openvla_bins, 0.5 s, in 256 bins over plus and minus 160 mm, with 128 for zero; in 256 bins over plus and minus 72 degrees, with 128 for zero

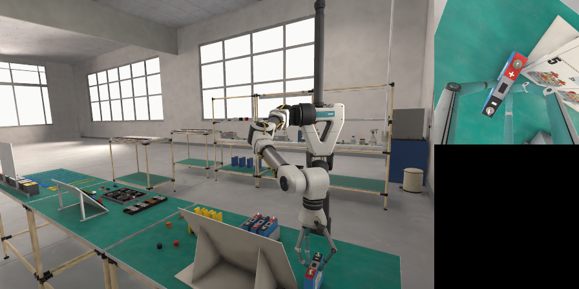R 312 400 783, 4 99 14, -81 -5 58, 17, tips 0 -25 199, 6 8 195, -5 9 195. Base. Camera 622, -4 -99 -14

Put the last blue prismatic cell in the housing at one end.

118 67 207 128 128 128 21 128 129 127 132 127 129 124 126 129 128 128 128
